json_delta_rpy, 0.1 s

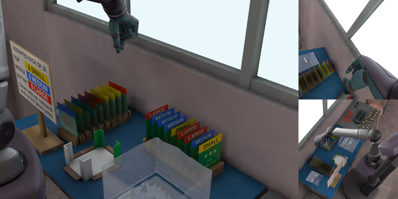R 500 281 308, -1 -1 -100, 73 68 -2, 6, tips 15 31 124, 16 60 125, 6 44 74, -10 40 66, -21 39 59. Base. Camera 51 -711 707, 43 77 -48, 87 -49 1

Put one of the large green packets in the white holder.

{"arm": {"position": {"x": 5.5, "y": -19.9, "z": -7.0}, "rotation": {"roll": -0.1, "pitch": 0.1, "yaw": 4.0}, "grip": 0.07, "thumb": {"thumb_x": 0.0, "thumb_y": -1.8, "thumb_z": 1.1}, "index": {"index_x": 0.1, "index_y": 3.4, "index_z": 1.1}, "middle": {"middle_x": 0.1, "middle_y": -0.1, "middle_z": 1.1}, "little": {"little_x": -0.2, "little_y": -0.2, "little_z": 1.0}}}
